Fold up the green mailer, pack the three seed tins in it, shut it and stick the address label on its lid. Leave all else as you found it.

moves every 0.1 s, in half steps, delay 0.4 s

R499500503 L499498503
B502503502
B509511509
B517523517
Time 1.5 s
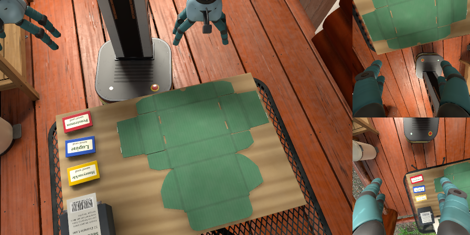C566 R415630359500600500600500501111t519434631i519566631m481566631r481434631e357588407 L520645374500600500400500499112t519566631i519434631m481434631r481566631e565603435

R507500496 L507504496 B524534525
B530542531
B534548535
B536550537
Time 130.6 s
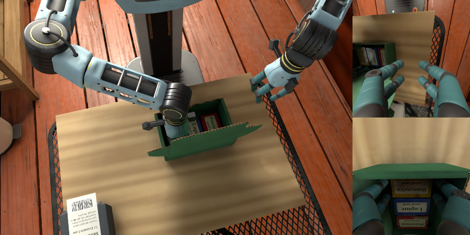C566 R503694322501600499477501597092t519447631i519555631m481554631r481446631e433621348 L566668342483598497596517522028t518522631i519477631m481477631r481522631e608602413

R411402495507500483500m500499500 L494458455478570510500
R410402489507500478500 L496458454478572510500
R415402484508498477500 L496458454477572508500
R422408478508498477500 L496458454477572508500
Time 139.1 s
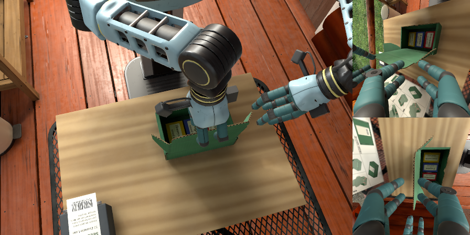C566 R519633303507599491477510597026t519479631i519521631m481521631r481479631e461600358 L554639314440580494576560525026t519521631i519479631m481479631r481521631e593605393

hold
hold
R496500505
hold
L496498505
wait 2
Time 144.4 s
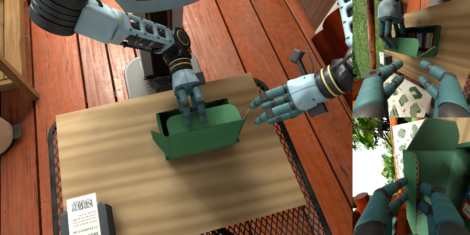C566 R515658317523517404497599517001t519486632i519503629m481503630r481486633e447599354 L553639314439579494576560525039t519528632i519473631m481473632r481527631e592606392

R497504511t499469496i500536502m500536501r500472495 L502510508495500507500
R498500513503500501500t499465495i500534501m500533501r500467494 L502510508495500507500
R495488516519502506500t500480498m500522500r500472494 L502510508497500506500
R491470525540502511500t500499501r500491499e450462513 L500510509497500506500
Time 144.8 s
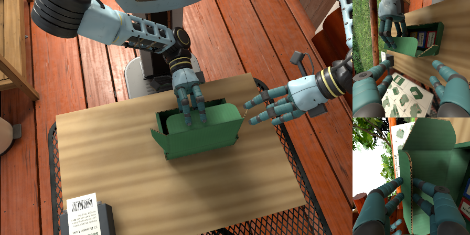C566 R515660319522518404497598517020t519475632i519511630m481512630r481475633e448600354 L554641314436576492573564524082t519550631i519451631m481451631r481549631e596607395

R486448542558502515500t500507502r500504502e425446522 L499508507495500507500
R484428554570500517500t500507502r500509504 L499510507494500506500
R490412544576500519500 L499508507494500506500
R494404519581502516500 L499510507497500506500
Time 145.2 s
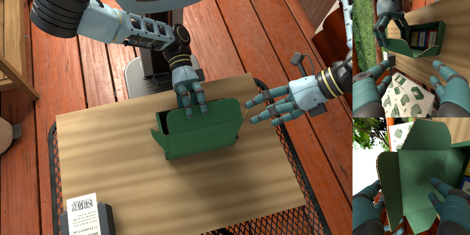C566 R515659321522523405495597523089t518442628i519547631m481547632r481441627e447600354 L554643315433574490571567522083t519550631i519451631m481450631r481549631e599609397

R490416490583516499500 L501510506497500506500
R480438467582538479500 L501512506495500507500
R467460454580562464500 L501512506495500507500
R457476448578578456500 L502510508495498507500
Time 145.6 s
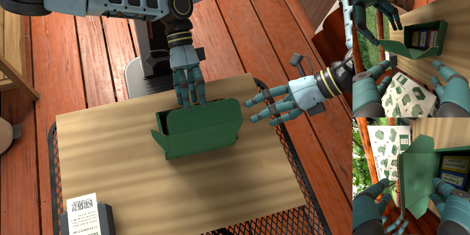C566 R512649328516560421487580558084t518450631i519550631m481549631r481449631e434591358 L554645316430571488568570520083t519550631i519451631m481450631r481549631e601611399

R450484445578584454500 L500510509497500506500
R447490444577588452500 L500510509497500506500
R447490442577588452500 L499510507495500507500
R447492442577590452500e468540490 L501510506495500507500
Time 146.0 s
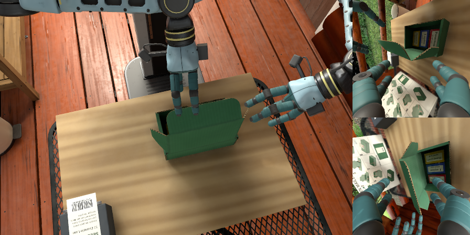C566 R509639324512588454512544589083t518450631i519550631m481549631r481450631e427592359 L555647317427567486565574518083t519550631i519451631m481450631r481549631e604613401

R447492442577590452500 L502510508495500507500
R447498447574586451500 L500510509495500507500
R450518454567568446500 L502510508
R454546465557548440500 L501510506497500506500
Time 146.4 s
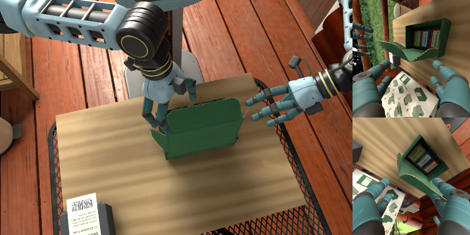C566 R501638315524596489563494578083t518450631i519550631m481549631r481450631e421599356 L555648318425564484562577516083t519550631i519451631m481450631r481549631e606615403

R460576476543526432500 L499510507495500507500
R463594486530512429500 L499510507495500507500
R474574494515504447500
hold
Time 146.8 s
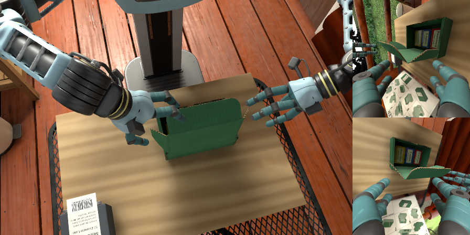C566 R493638307551585511580448530083t518450631i519550631m481549631r481450631e414607355 L556650319422561482559580514083t519550631i519451631m481450631r481549631e608617405

R496512502
L502500504
R501500502500500500500
hold
